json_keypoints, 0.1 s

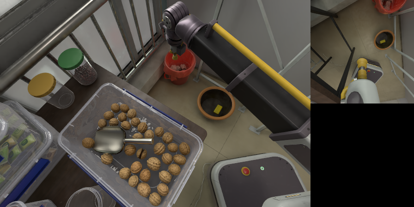R 719 372 753, 0 0 -100, 58 -81 0, 40. Camera 293 472 1279, 40 3 -91, -16 -98 -10
{"arm": {"points": [719.3, 372.0, 872.6, 702.1, 396.2, 752.5, 736.9, 347.3, 752.7]}}

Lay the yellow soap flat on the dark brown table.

{"arm": {"points": [715.6, 335.2, 826.4, 701.4, 361.2, 706.4, 730.0, 308.5, 706.5]}}
